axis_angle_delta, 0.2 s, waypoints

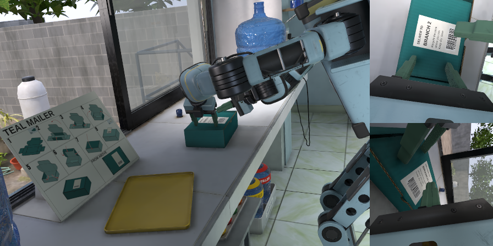R 497 36 117, 91 -5 -41, 41 -2 91, 0. L 533 112 87, 3 -49 -87, -100 -4 -2, 70. Base. Camera 62 1327 524, 40 -86 -31, -92 -38 -11

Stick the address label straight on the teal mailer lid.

right position: 4.7 0.2 -0.6; rotation: 0.07 0.75 0.66 6.1; gripper: 0.0
left position: -0.1 -0.1 -0.6; rotation: 0.16 0.98 -0.12 1.0; gripper: 7.0
base: 0.0 0.0 0.0
